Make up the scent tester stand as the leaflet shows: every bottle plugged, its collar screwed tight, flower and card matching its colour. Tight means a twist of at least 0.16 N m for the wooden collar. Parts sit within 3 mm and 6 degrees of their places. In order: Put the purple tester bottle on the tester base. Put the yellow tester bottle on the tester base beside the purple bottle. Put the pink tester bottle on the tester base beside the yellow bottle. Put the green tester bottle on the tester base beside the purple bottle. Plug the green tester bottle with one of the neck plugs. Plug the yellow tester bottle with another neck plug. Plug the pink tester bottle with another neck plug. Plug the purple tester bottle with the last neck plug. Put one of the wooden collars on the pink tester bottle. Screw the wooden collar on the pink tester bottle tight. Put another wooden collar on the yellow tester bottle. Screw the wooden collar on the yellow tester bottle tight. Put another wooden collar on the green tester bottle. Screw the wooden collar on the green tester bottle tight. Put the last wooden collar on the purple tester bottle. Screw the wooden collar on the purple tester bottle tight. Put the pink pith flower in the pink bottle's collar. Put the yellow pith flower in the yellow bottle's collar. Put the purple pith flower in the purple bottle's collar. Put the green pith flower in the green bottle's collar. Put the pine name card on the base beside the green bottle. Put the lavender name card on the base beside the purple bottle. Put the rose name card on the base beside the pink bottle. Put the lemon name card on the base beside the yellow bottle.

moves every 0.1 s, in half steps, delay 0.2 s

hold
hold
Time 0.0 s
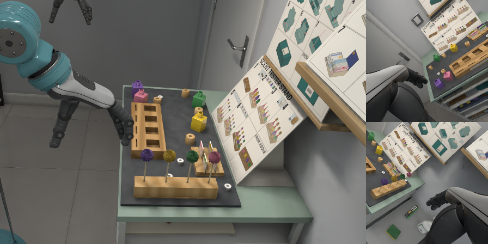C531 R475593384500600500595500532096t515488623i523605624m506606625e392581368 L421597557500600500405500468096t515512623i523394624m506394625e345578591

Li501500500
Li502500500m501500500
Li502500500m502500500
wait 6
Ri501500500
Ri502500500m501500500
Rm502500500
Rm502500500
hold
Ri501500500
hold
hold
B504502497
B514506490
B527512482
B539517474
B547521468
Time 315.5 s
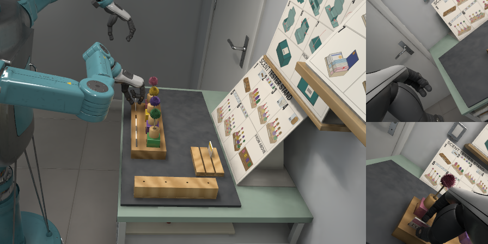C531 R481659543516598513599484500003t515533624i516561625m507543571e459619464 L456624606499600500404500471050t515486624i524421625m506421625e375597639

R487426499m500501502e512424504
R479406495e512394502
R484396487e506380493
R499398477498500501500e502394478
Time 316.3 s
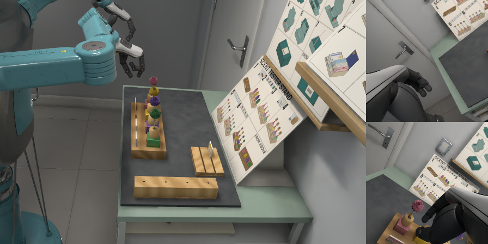C531 R480629538516598512599484500004t515533624i516561625m506543574e462589460 L456624607500600500404500471050t515486624i524421625m506421625e375597639

R596514438495498498500
R594518439495498498500
R594518439495498498500
R594518439
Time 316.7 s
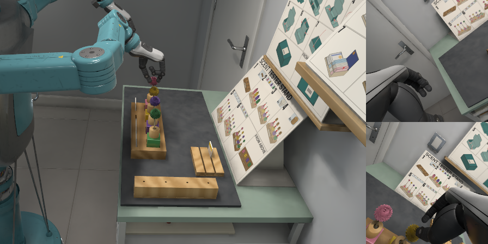C531 R499628525516598509599484502004t515533624i516561625m506543574e463590446 L456624606499600500404500471050t515486624i524421625m506421625e375597639

R594518439497500497500
R596518438497500497500
R594518439495498498500
R590520440495498498500
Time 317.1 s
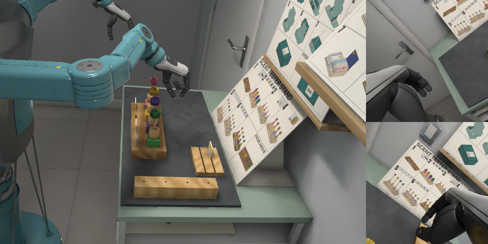C531 R519632511517598506598483503004t515533624i516561625m506543574e464594437 L456624606500600500404500471050t515486624i524421625m506421625e375597639

R586534445497500497500
R577550450499500496500
R557570464e501530504
R538578476499500498500
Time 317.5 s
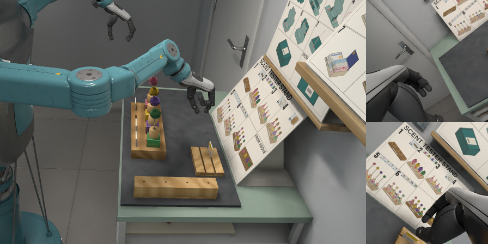C531 R538637498518598502598482505004t515533624i516561625m506543574e464598435 L456624606500600500404500471050t515486624i524421625m506421625e375597639

R521570487
R509554496499500498500
R501530502
hold
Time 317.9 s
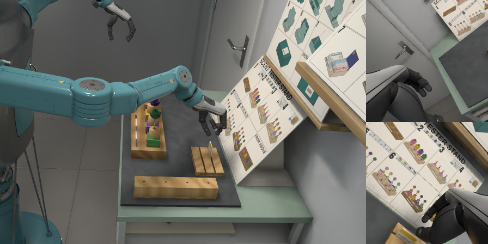C531 R547652491518598502598482505004t515533624i516561625m506543574e464605436 L456624606499600500404500471050t515486624i524421625m506421625e375597639

R500500500
hold
R500502500
R500508500
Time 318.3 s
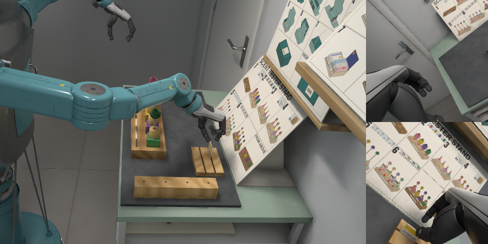C531 R548656492519598501598481505004t515533624i516561625m506543574e464607437 L456624606500600500404500471050t515486624i524421625m506421625e375597639

R500516500
R500524500
R500528500500498500500
R500524500
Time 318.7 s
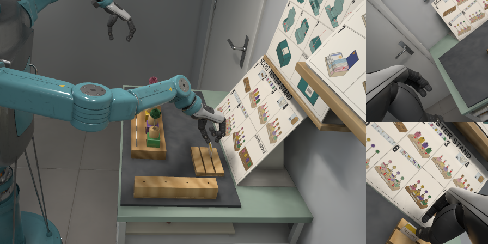C531 R548657491519598501598481505004t515533624i516561625m506543574e464608437 L456624606499600500404500471050t515486624i524421625m506421625e375597639

R499518498
hold
R500502500
R500500500
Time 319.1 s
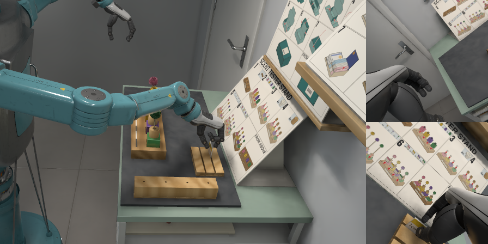C531 R548663491519598501598481506004t515533624i516561625m506543574e463611437 L456624606499600500404500471050t515486624i524421625m506421625e375597639

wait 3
Rt500504500i500496500
hold
Rt500504500i500496500
Rt500504500i501495500
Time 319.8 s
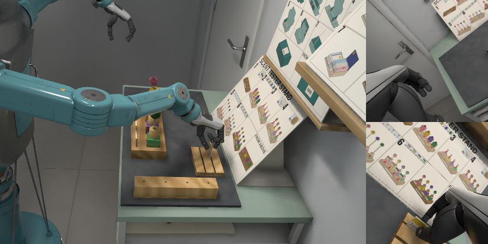C531 R548663491519598501598481506003t515534624i516560625m506543574e463611437 L456624606499600500404500471050t515486624i524421625m506421625e375597639

Rt500504500
Rt500504500i501495500
Rt500501499i500498499
Rt501504498i501494498m500500499
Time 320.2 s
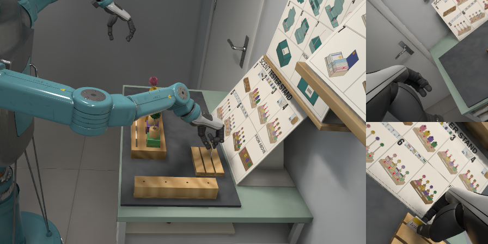C531 R548663491519598501598481506000t515539624i516555626m506543574e463611437 L456624606499600500404500471050t515486624i524421625m506421625e375597639

Rt501507497i501492497m500500497
Ri501493498
R500488500m500500497
R500468500m500500497
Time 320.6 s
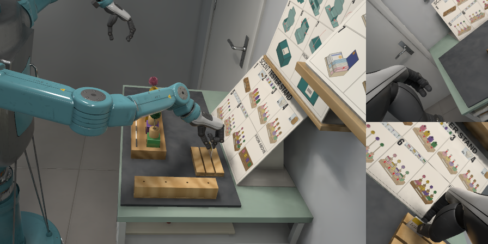C531 R548663491519598501598481506000t515539624i517553625m506544573e463611437 L456624606499600500404500471050t515486624i524421625m506421625e375597639

R500442500m500500497
R498416501i501494497m500500497e506452498
R494400502e503442497
R485394506498500501500m500500497
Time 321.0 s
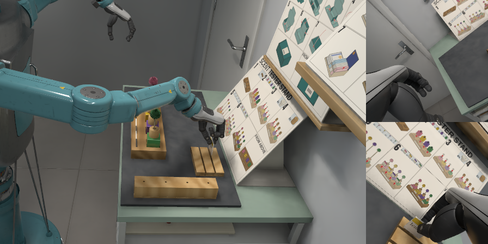C531 R548656491519598501598481506000t515539624i516553626m506544569e464608436 L456624606499600500404500471050t515486624i524421625m506421625e375597639

R467402515497500499500
R446414526497502497500
R426434531495502498500m500501497
R412454539493502498500e495462498
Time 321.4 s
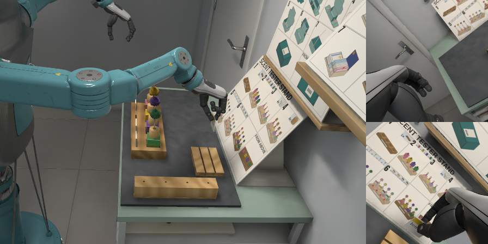C531 R544635493520598501598480506000t515540624i516553625m506544566e463596435 L456624606499600500404499471050t515486624i524421625m506421625e375597639

R403474543492502497500
R400486546494500496500
R398492547494500496500
R398492547493502498500e500480532
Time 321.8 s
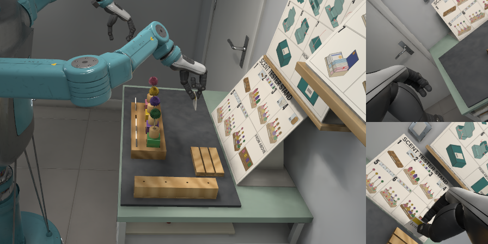C531 R526624501523597496597478506000t515540624i516553625m506545563e463589434 L456624606499600500404499471050t515486624i524421625m506421625e375597639

R397492545493502498500e499476546
R398492547492502497500e497478553
R398496547494502496500e493470563
R401504548495502498500e483448567
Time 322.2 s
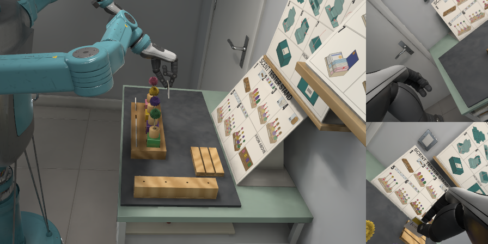C531 R505622510526596492597475506000t515540624i516553625m506545563e463585440 L456624606499600500404499471050t515486624i524421625m506421625e375597639

R412522544493502498500e474440570
R429546539493502498500e479464566
R456570530495502498500e491508559
R485580521e507548538
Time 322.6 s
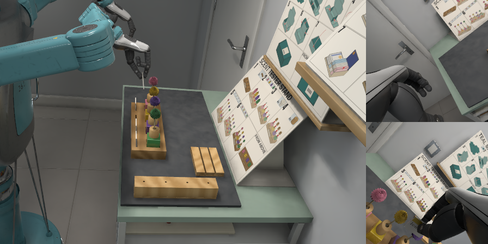C531 R485622520528595487596472506000t515540624i516553625m506545563e459575453 L456624606499600500404500471050t515486624i524421625m506421625e375597639

R503588512e519588520
R516588507e520604503
R517578504e513582499
R513560501e506554498
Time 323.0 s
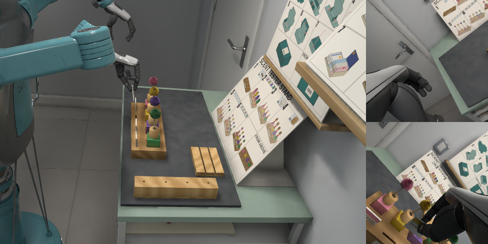C531 R480639525529594484596471506000t515540624i516553625m506545563e460584462 L456624606500600500404500471050t515486624i524421625m506421625e375597639

R509538501e502536499
R504516500
hold
R500500500
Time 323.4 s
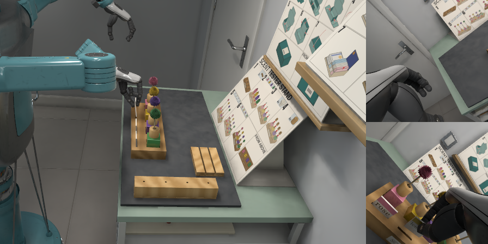C531 R482652526529594484596471506000t515540624i516553625m506545563e462598462 L456624606500600500404500471050t515486624i524421625m506421625e375597639

hold
R497502499500500496500
R491504499503500486500e500524504
R487508499504502477500e497542510
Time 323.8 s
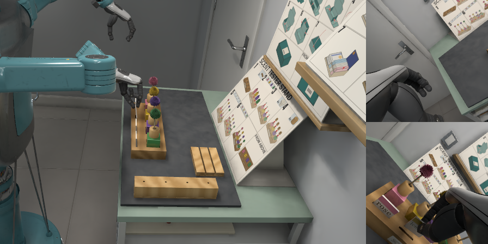C531 R483653526530594485596471506000t515540624i516553625m506545563e462599462 L456624606499600500404499471050t515486624i524421625m506421625e375597639

R485510500503502471500e493546516
R485510500503502471500e492524523
R485508500503502475500e490486534
R491506499502502482500e491468532
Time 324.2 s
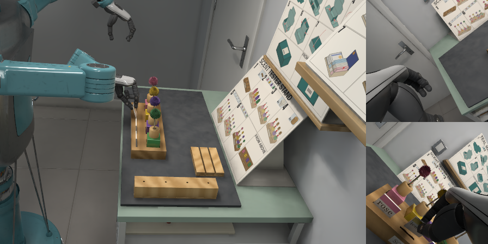C531 R480654525545588486589455504000t515540624i516553625m506545563e461605464 L456624606499600500404500471050t515486624i524421625m506421625e375597639

R497506499
R499506498499500498500
R499504498
R498502501
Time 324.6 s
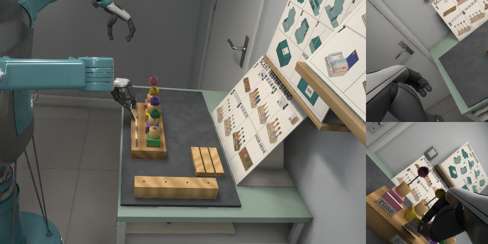C531 R479655525555583487584445503000t515540624i516553625m506545563e460602469 L456624606499600500404500471050t515486624i524421625m506421625e375597639

R496502501
R497502499
R499502498500500504500
R504500500497500514500e506512483
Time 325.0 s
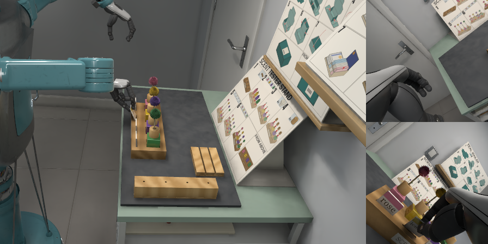C531 R479656525555583487584445503000t515540624i516553625m506545563e460603470 L456624606499600500404500471050t515486624i524421625m506421625e375597639

R512498504497500529500e509522468
R520496503496500538500
R524498501495500541500
R519498503495500532500
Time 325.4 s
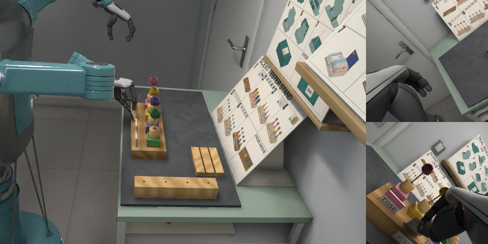C531 R480656526542590485591459504000t515540624i516553625m506545563e461605466 L456624606500600500404500471050t515486624i524421625m506421625e375597639

R510498503498500516500
hold
hold
R500500500502500499500
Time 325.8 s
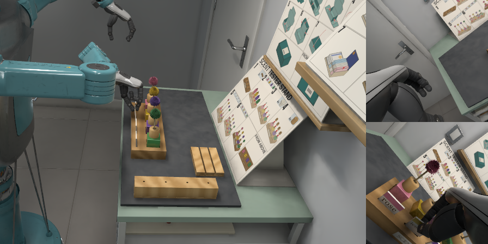C531 R482656526524595483597476504000t515540624i516553625m506545563e462605462 L456624606499600500404499471050t515486624i524421625m506421625e375597639

R501500502501500504500
R505500507502500510500
R507502508503500512500
R505506502505500507500
R502508495507500502500
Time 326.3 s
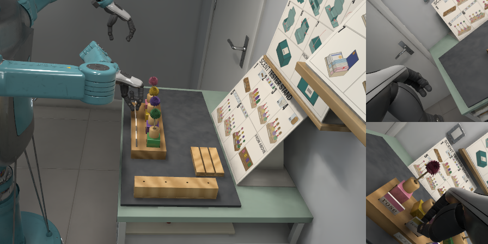C531 R483656526521596484598479504000t515540624i516553625m506545563e462605462 L456624606499600500404500471050t515486624i524421625m506421625e375597639

R503510490511498500500
R503510490516498502500e506506467
R502510488520500503500e507508463
R501506491516500502500
